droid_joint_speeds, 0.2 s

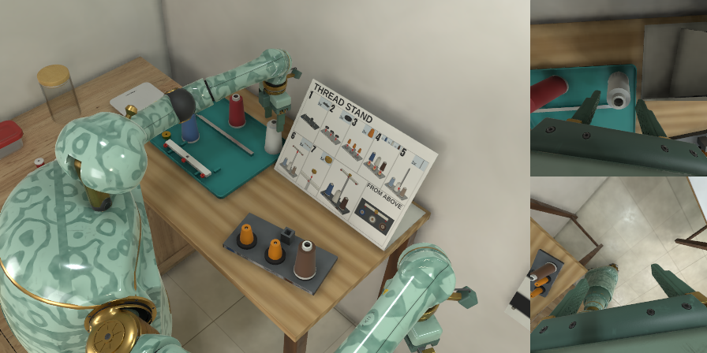R joints 119 50 -88 77 -136 143 153, 530 -355 326, 0 0 -100, 0 -100 0, 110. L joints 72 46 -39 58 107 -133 -121, 569 483 118, 0 -1 -100, 19 -98 0, 62. Torso joints 309. Base. Camera 168 -726 1236, 20 65 -73, 96 -29 0

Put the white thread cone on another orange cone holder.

[0.00, 0.00, 0.00, 0.01, 0.00, 0.00, 0.00, 0.00, -0.22, -0.03, 0.06, -0.03, -0.27, 0.34, -0.25, 0.43, 0.000, 0.000, 0.000, 0.00]
